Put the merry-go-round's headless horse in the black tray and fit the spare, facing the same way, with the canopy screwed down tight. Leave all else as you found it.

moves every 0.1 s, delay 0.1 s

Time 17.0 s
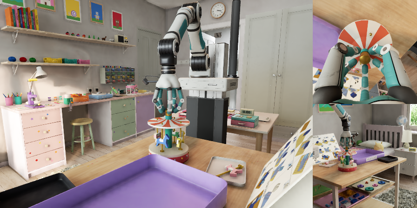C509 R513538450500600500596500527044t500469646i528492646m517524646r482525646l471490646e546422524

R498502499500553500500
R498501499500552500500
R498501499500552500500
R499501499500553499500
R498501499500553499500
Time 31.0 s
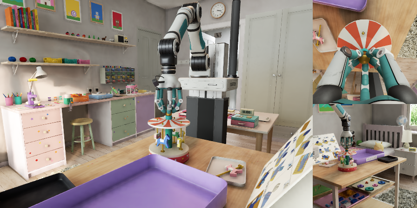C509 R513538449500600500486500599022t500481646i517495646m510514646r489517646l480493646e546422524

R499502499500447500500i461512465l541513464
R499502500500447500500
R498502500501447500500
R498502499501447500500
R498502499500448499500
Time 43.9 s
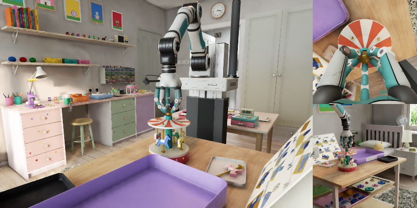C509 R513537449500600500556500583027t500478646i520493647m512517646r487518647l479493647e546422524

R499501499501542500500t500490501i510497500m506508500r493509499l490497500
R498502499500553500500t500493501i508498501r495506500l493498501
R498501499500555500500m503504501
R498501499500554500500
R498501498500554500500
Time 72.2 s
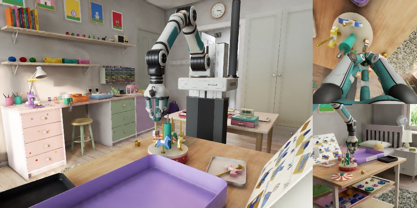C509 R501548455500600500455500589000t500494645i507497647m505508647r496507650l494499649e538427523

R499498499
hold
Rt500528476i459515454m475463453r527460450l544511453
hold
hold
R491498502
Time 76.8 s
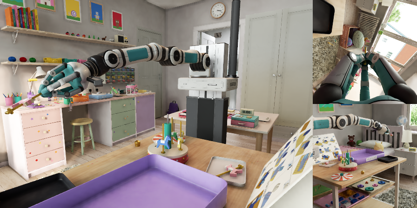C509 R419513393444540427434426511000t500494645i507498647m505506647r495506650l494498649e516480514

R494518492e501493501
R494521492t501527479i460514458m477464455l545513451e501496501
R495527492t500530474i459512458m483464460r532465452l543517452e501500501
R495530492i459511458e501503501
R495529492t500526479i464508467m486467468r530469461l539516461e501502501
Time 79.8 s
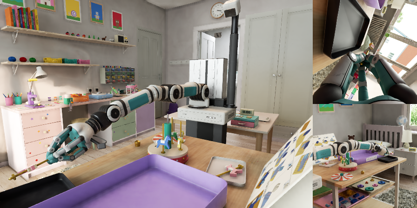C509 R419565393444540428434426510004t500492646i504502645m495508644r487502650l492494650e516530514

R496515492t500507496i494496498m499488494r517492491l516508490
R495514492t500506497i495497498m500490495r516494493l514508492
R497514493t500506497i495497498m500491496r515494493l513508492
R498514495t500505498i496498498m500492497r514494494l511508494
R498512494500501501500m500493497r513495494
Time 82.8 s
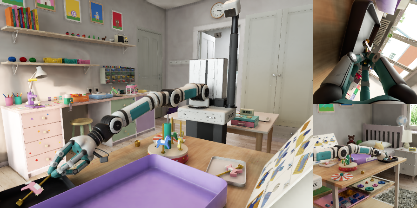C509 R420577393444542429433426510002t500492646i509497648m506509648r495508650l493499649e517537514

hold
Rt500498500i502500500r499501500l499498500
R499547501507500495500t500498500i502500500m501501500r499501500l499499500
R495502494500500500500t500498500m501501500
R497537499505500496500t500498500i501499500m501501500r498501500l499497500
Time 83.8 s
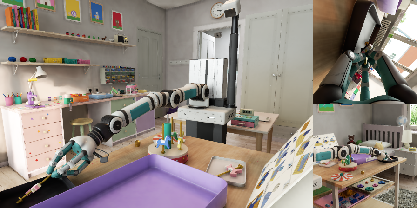C509 R420579394444544430432427508009t500496641i514496649m509514649r491515652l493504646e517539514

R496538497504500497500t500494503i501499500m501501500r498501500l499497500
R495504493500499500500t500495502i501499500r499501500l499497500
Rt500494503r499501500l499497500
R495538498504500497500t500494503i502500500m501501500r499501500l499497500
R495504492499500500500t500495503r499501500l499497500
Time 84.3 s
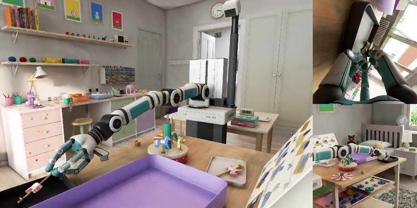C509 R420575393444542428433426509018t500489644i516495649m511516649r488517652l491500647e516536514

Rt500494503m500500499r499501500l499497500
R496538497504500497500t500494503i501500500r499501500
R495504492500500501500t500496502m499499499l499497500
Rt500494503m499498499l499497500
R496538497504500497500t500494503r499501500
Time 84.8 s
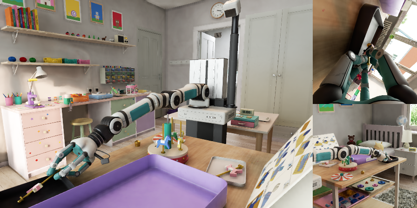C509 R420578394445544429432427508017t500493642i517495649m511516648r486519652l495506643e516538514

R495504492500500500500t500496502m499498499r499501500l499497500
R494490490t500495503l499497500
R496538497504500497500t500495503
R495503492499500501500t500496502m499499499l499497501
Rt500495503l497497502
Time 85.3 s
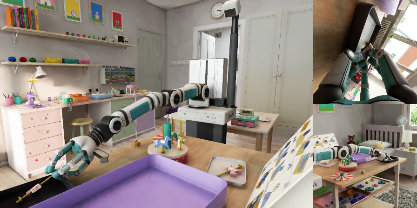C509 R420579394444544429432427508015t500496641i517495649m510514647r485520652l496507640e516539514

R496537497504500496500t500495503
R494504493500500500500t500496501l498497502
R493489491t500495503l497497502
R496536497504500497500t500495503l498497502
R495503492500500500500t500496502l498497502
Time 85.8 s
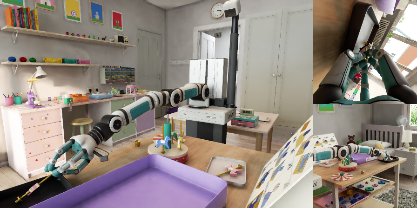C509 R420576393444541428433426510019t500489645i518495649m510513647r485520652l494504642e516536514

Rt500495503l497497502
Rt500495503l498497502
Rt500497501l498497502
Rt500498502i495501498r506492496l495491505
R496499494499500501500t500502501i491503498m497497500r511485494l499493504
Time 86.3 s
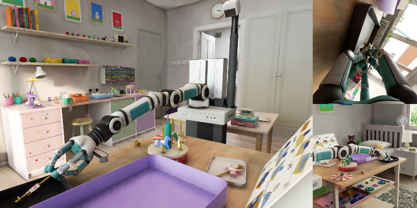C509 R420576393444541429433426510019t500488645i518495649m510513647r485520652l493504642e516537514

R499544501505500496500t500504500m497496500r511486496l501497502
R494497491497500502500t500506500i493502499m497496500r508490499l504500501
R497528494501500498500t500503501i498500499m499499500l496495503
R491487485494501504500t500500499i495502497m498497498r505489495l501498500
R491482485492501506500t500502497i493502495m496495496r506488492l502498498
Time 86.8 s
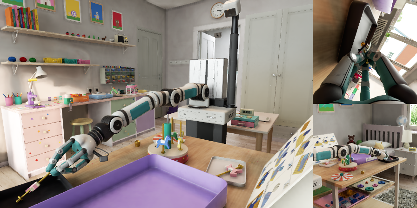C509 R420578393443540428434426510007t500492647i511496648m508511648r495511652l495501646e516538514

R492487490492501506500i493503496l503498498
R498550498501500499500
R493497492494500505500r504493496
R496529493499500500500
R492489489494500504500r503492496
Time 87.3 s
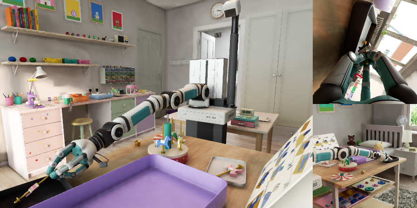C509 R419576392440529426440422518003t500492645i510496647m508509646r498508649l494500646e517538514

R497532494502500498500r503492495
R492489491496500502500i494503497r502492496l503499498
R497531495503500497500
R492489491497500502500
hold
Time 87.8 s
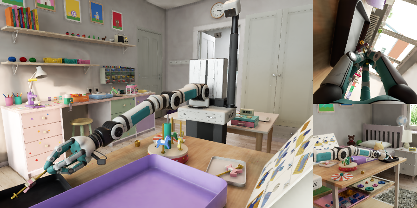C509 R419577391440528425440422519003t500492645i510496647m508509646r497509649l493500645e517543514

hold
R501557500507500494500m497497498r503493496l504499498
R497539496503500497500
R492493491496500502500m496496498r502491496
R492494491
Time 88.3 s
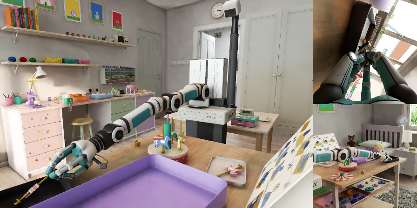C509 R419577392440528425440422519004t500494644i510496647m509510647r500511649l495503645e517544514

R496500496
R499509501500500500500i495502497m497498498r503493496l503501498
R501504504i495503497r503492495l503500498
R504504506
R506502508501500499500m499498499l504500498
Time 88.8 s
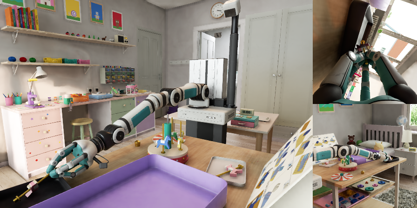C509 R419576393439524424442421522003t500491646i510495647m507509646r497508649l493499646e517533514

R506502508
R506502508i495503497m498497498r503493496
R506503508
R505502507501500499500i495504497m499497498r503492496
R504502506
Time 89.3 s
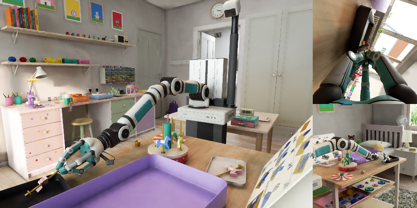C509 R424576398439525424442422521003t500491646i510495647m507509646r497508648l493498646e517519515

R502502503
Rm499497499
hold
hold
hold
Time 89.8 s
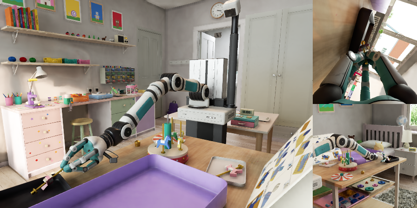C509 R426576400440526425441422521003t500491646i510495647m508508646r497508649l493498646e518514515

hold
R497503498
R497504497
Ri495505497
hold
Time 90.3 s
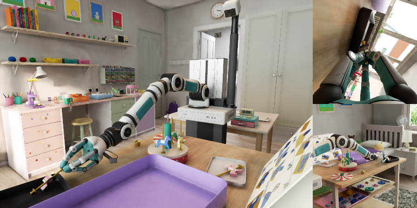C509 R425576400440526425441422521003t500491646i510495647m508508646r497508649l493498646e518515515

hold
R502503503502500499500
R505504508503500498500
R507504511503500497500
R508505511504500497500
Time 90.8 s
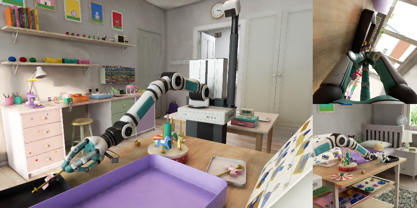C509 R427577402440528425440422519003t500491646i510496647m508508646r497508649l492498646e518512516

R508505510504500497500
R508504510
R507503510501500499500i494504496
R507502509
R506503508
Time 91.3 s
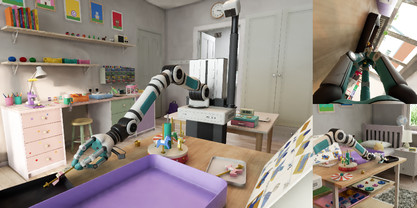C509 R432578408441534427437424515003t500491646i510496647m508508646r497508649l493498646e520503518

R505503507
R502502504
hold
hold
hold
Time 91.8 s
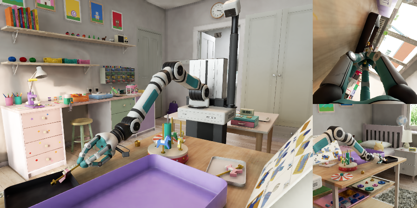C509 R435578412441534427437424515003t500491646i510496647m508508646r497507649l493498646e521499519

R495499494
R491496489
R489494486499500500500
R488493485
R487494484
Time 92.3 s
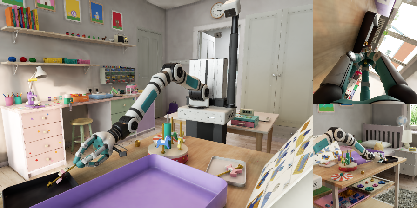C509 R432576408441534426437424516002t500491646i510496647m508508646r497507649l493498646e520502518

R486497484500500501500
R486500484r504493496
R486501483
R486502483
R486503483
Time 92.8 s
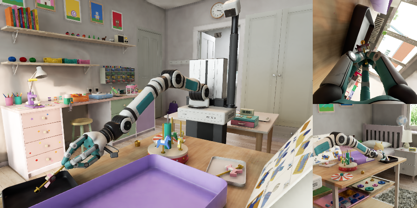C509 R426573400441533426438423516003t500491646i510496647m508508646r497508649l493498646e518511516

R487502485
R489502487
R492502491
hold
hold
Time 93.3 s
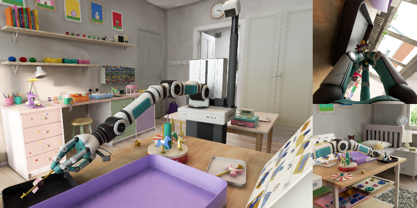C509 R421574395441533426438423516003t500491646i510496647m508508646r497508649l493498646e517525514

hold
hold
hold
R498502498
hold
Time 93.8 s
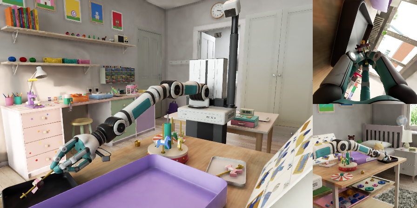C509 R421574394441533426438423516003t500491646i510496647m508508646r497508649l493498646e517525514

hold
hold
R496503495499500500500t500502499i495504497l503500498
R494504493i496503498m499498499r503493496l502500499
R493504492499500501500t500501500m499499499r503494497
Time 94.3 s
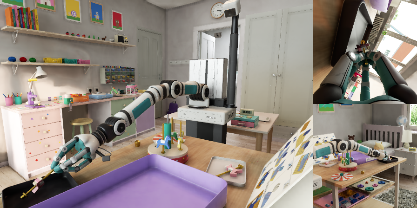C509 R421573394441532426438423516003t500491646i510496647m508508646r497508649l493498646e517525514

R493504493i497503498r502494497
Rr501494497
R496503496m499499499l502500499
Rt500501499
hold
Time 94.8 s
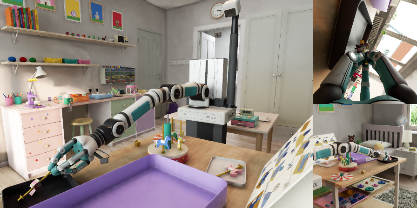C509 R420574393440531426439423517003t500490647i510496647m508509646r496507649l492498646e517530514

Ri498502499m500499500r502496499
R497502496t500501500i499501500m500499500r501499500l501501500
R497501496t500500501i501500500m501500500r500501499l499500500
Rt500499500m500501500
R496501496t500499500m501501500r499501499l499499500
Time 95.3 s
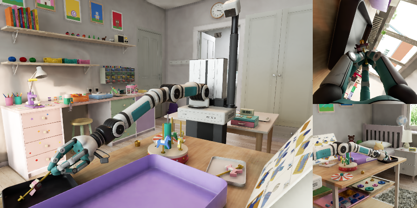C509 R420574393440531426439423517004t500490647i511496648m508509647r496508649l492498647e517529514

Rt500498500i501500500l499499500
R496501497t500496500i503499500m502503500r496504499l496498500
Rt500493500i506499500m504506500r494506499l493498500
R497501496t500492500i507498499m505508500r493507499l491497500
R497502496i506499499m503505500
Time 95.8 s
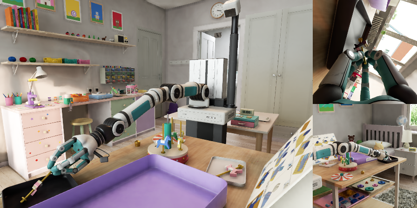C509 R420573393440531426439423517013t500485647i514495647m510512647r493512647l487496646e517529514

Rm501502500
Rm499500500r499501500
hold
hold
hold
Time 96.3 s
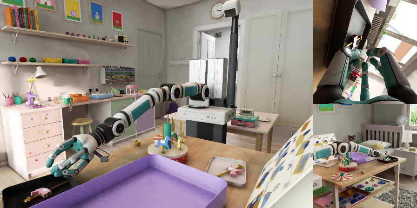C509 R420573393440531426439423517025t500479647i519494646m512517647r488517647l480494647e517529514

R496500496
R496494496e501471502
R497487497e500462501
R497481497e501457502
R497480496e501458502
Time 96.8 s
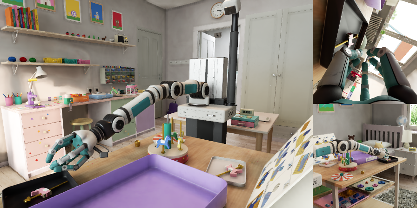C509 R420568393440531426439423517025t500479647i520494646m512517647r488517647l480494647e517525514

R496480496e501458502
R496481496e501457502
R496482496e501457502
R496480496e501456502
R496481496e501455502
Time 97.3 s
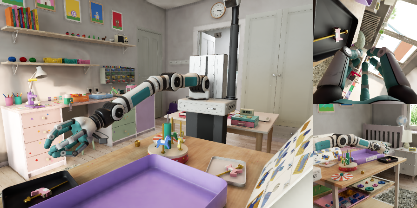C509 R420556393440531426439423517025t500479647i520494646m512517647r488517647l480494647e517514514

R496480496e501454502
R496480496e501454502
R496479496e501454502
R496480496e501454502
R496481496e501455502
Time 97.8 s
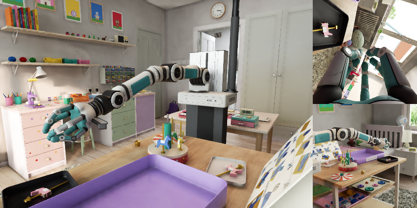C509 R420543393440531426439423517025t500479647i520494646m512517647r488517647l480494647e517502514

R496481496e501455502
R496483496e501456502
R496486495e501459502
R496493495e501466501
hold
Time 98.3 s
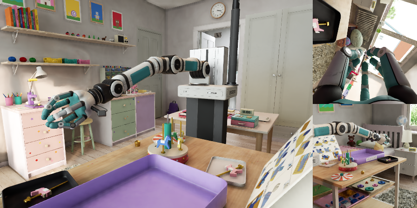C509 R420533393441531426439423517025t500479647i520494646m512517647r488517647l480494647e517491514

hold
hold
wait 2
Rt500499500i502499501m501501500r499501500l499499501
Rt500487504i519494506m508511504r492511504l481494506
Rt500463507i543486507m522530507r478530507l457486506
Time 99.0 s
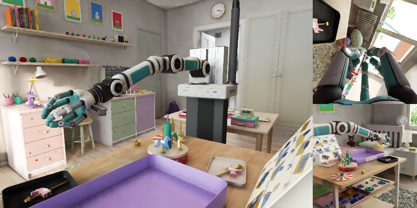C509 R420533393440531426439423517025t500479647i520494647m512517647r488517647l480494647e517490513

Rt500448503i573476492m532544503r468544503l427476492
Rt500450495i569477481m532544495r468544495l431477481
Rt500465493i546485480r479530493
Rr489515494
Ri512496490l488497491
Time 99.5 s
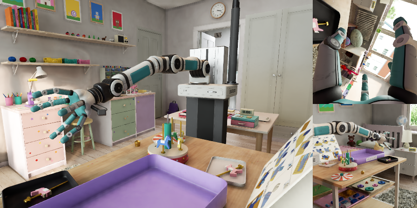C509 R420533393440531426439423517150t500416649i600467639m548567649r451567649l400467639e517490513

Rt500499499l492498493
R498502496t500503500m499498500r501499500
R506502498503498500500t500507499m496495500r503496500
R518502500507496501500t500509500m495492500r505493500
R530503502511494501500t500510500m494492500r506492500
